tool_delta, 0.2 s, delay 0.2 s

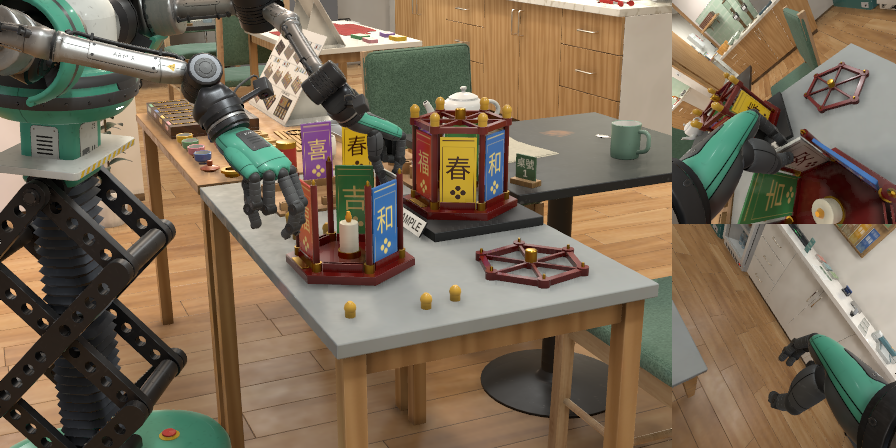R -100 412 1242, 1 100 -1, 77 -2 -64, 50, tips 15 14 124, 24 79 125, 6 80 125, -10 40 66, -22 39 59. L 82 478 1688, 6 100 2, -90 7 -43, 0, tips 14 -39 125, 16 -57 126, 7 -45 63, -10 -43 57, -22 -42 51. Base. Camera 1398, -1 32 95, 100 3 0

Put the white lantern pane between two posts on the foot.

R500500500500500500501t500499500i500500500m500501500r500500500l500500500 L500500500500500500506t500507500i500496500m500499504r500502504l500500503 B500500500
